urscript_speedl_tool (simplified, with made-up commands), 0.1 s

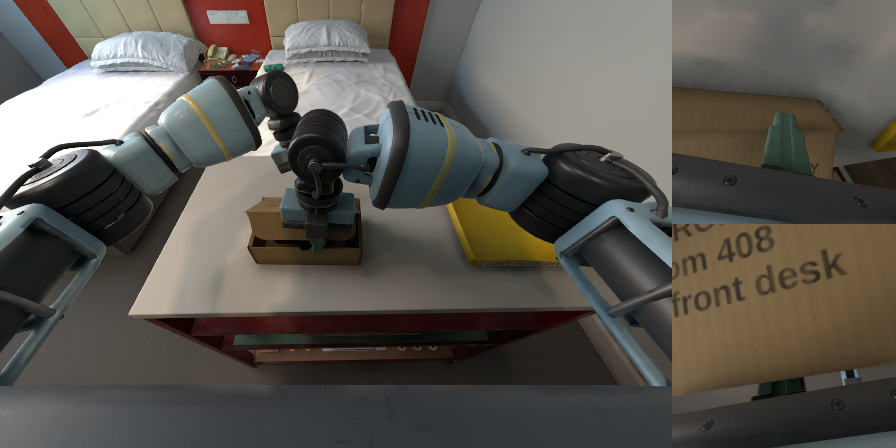R -35 371 241, -7 100 -6, 100 7 -4, 0. L -40 370 401, 35 92 -18, 93 -35 5, 0. Base. Head 0 52. Camera 1273, 0 78 62, 100 0 0

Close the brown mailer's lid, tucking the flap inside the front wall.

right: speedl(in_tool([0.000, 0.000, 0.000, 0.00, 0.00, 0.00]), a=5)
right: rq_move(254)
left: speedl(in_tool([-0.118, -0.089, -0.140, -0.34, 0.32, 0.11]), a=5)
left: rq_move(255)
set_base([0.000, 0.000, 0.00])
set_head([0.00, 0.00])
